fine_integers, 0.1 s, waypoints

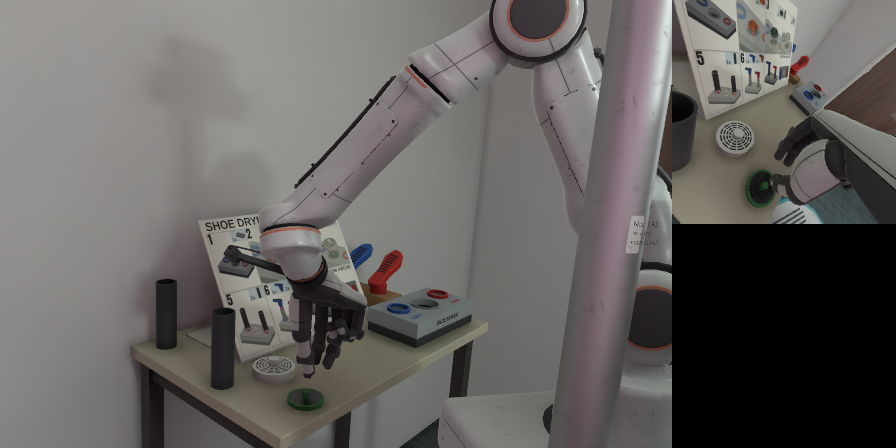R 401 321 68, 0 -1 -100, 77 -64 1, 24, tips 22 44 177, 33 89 178, 9 89 178, -14 57 94, -30 56 84. Camera -451 497 481, 96 -22 -19, -22 -97 6
40061,32117,6834,28353,13272,5,2401,2156,4392,17679,3349,8897,17776,863,8947,17808,-1400,5674,9363,-3002,5563,8437

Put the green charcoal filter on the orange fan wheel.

39311,33065,6472,28475,13369,-128,2434,2174,4406,17680,3347,8907,17775,862,8962,17772,-1406,5688,9307,-3029,5526,8404
